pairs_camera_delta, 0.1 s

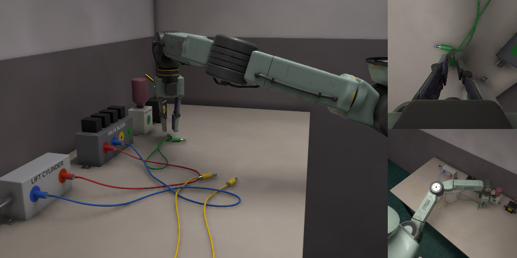R -74 -12 1252, 0 96 28, -97 7 -22, 20. Base. Camera 380, 0 -96 -28

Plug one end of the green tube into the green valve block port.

position x=-1 y=+9 z=+6 rotation rx=+0.1 ry=+0.1 rz=+0.1 | base forward=+0 left=+0 turn_left=+0.0
